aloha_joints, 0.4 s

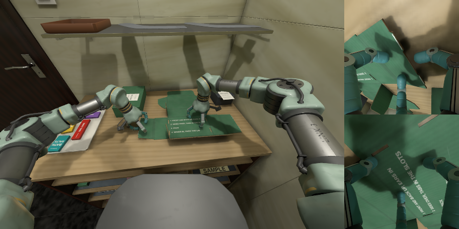R joints 95 23 -109 71 -105 89 75, 598 -154 16, 0 1 -100, -57 82 1, 88, tips 0 -55 146, 44 24 145, -45 25 146. L joints 73 42 -76 93 -118 92 116, 535 164 13, 3 -35 -94, -8 93 -35, 47, tips 0 32 133, 28 -15 133, -27 -16 133. Torso joints 257. Base. Head 0 43. Camera 106 1 518, 73 0 -68, 0 -100 0
[1.279, 0.726, -1.322, 1.624, -2.056, 1.601, 2.029, 0.33, 0.000, 0.032, 0.133, 0.028, -0.015, 0.133, -0.027, -0.016, 0.133, 1.655, 0.395, -1.911, 1.237, -1.841, 1.549, 1.308, 0.62, 0.000, -0.055, 0.146, 0.044, 0.024, 0.145, -0.045, 0.025, 0.146, 0.257, 0.000, 0.000, 0.000, 0.001, 0.751]

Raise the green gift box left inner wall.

[1.289, 0.675, -1.307, 1.618, -2.055, 1.604, 2.073, 0.33, 0.000, 0.031, 0.133, 0.028, -0.015, 0.133, -0.028, -0.016, 0.132, 1.639, 0.392, -1.918, 1.242, -1.852, 1.535, 1.325, 0.67, 0.000, -0.055, 0.146, 0.048, 0.028, 0.146, -0.049, 0.028, 0.147, 0.256, 0.000, 0.000, 0.000, 0.001, 0.751]
